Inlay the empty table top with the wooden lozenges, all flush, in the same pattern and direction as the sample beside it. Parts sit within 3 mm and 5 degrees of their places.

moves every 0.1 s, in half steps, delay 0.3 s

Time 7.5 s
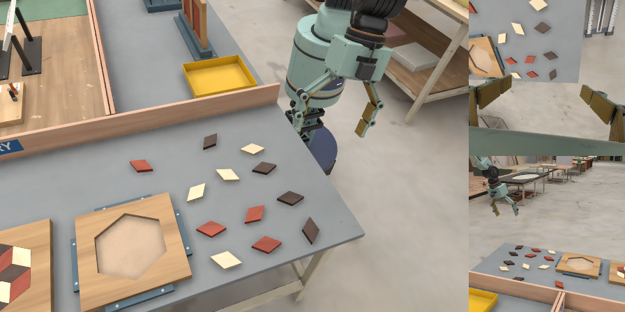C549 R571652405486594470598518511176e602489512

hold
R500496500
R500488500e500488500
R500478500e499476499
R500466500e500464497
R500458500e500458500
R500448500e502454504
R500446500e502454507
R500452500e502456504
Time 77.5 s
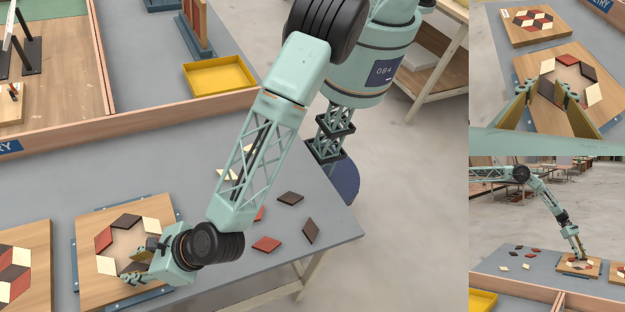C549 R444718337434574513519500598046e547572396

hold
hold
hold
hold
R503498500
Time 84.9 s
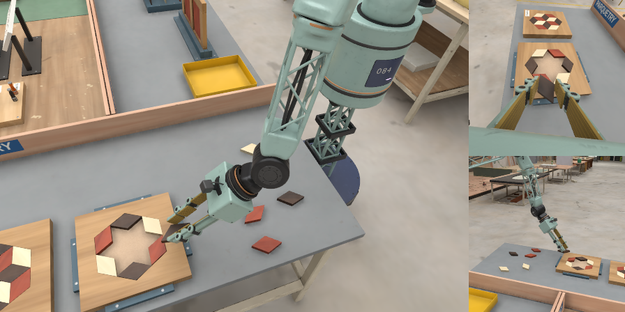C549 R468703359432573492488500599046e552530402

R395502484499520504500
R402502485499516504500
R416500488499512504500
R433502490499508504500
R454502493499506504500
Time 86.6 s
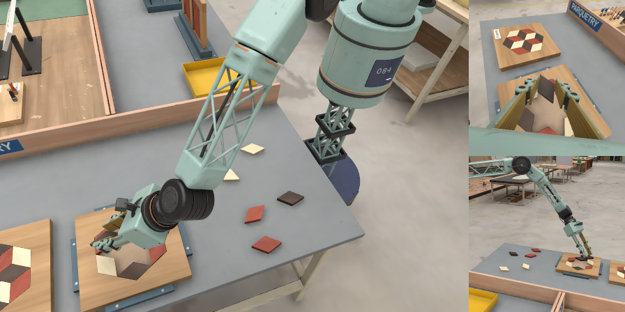C549 R426703353432572512517500599046e536557406

R503548500
R501548499
R500540500
R500528500
R501518501
R500514500
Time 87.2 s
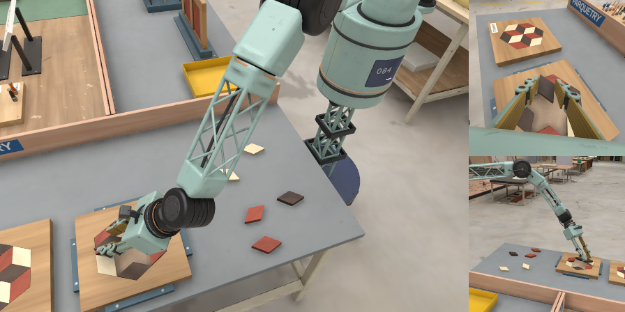C549 R427711353432573512518500598046e536564405

R496510499
R494506497
R496506499
R499506499
R500504500
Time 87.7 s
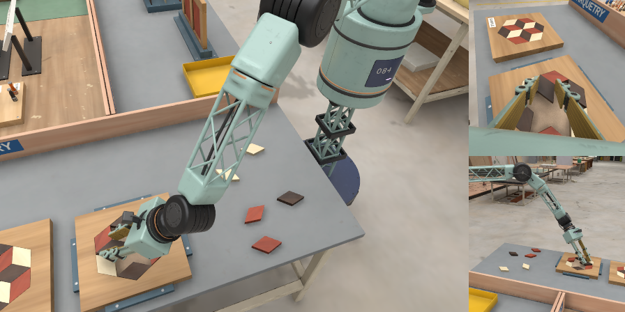C549 R426716353432572512517500599046e535569405

hold
hold
R500500500500500500510
R500500500500500500505
hold
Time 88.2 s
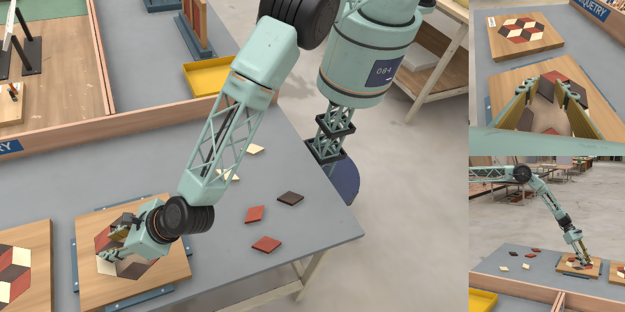C549 R426718353432572512517500599046e535570405

hold
R503492503
R506476505
R523464519500498500519
R547466541500496500500
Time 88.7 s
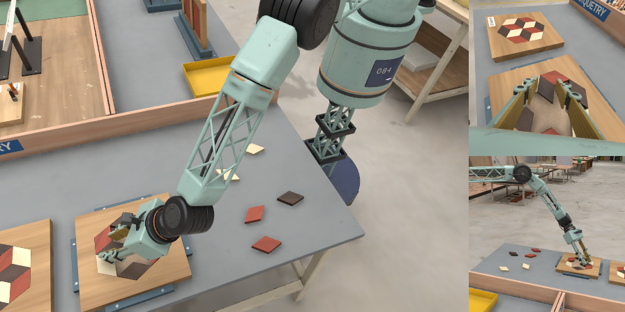C549 R426717353432572512517500599051e535570405

R569480561501496499500
R576492571501496499500
R579502573503496497500
R581504575503496497500
R579502576504496498500
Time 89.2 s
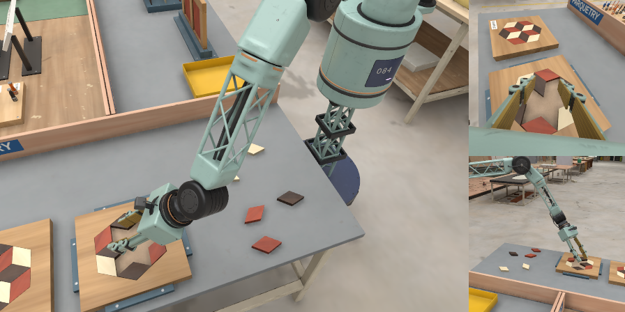C549 R435711360431572509514501599070e537554406

R581504578504496498500
R579504576504496496500
R579504576504496496500
R578502575504494498500
R581506575504494498500
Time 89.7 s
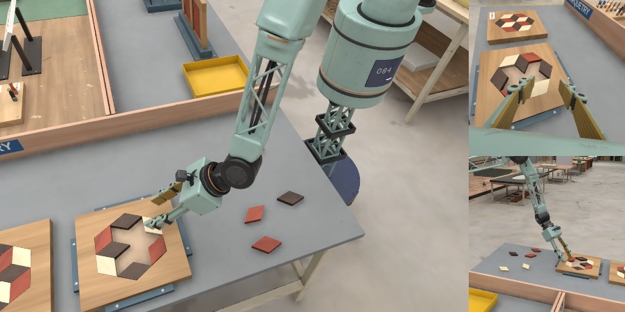C549 R454711377430571504507502600070e541540408

R581506575504494498500
R579504573504496498500
R579504573504496498500
R579504573503496500500
R579506573503494500500
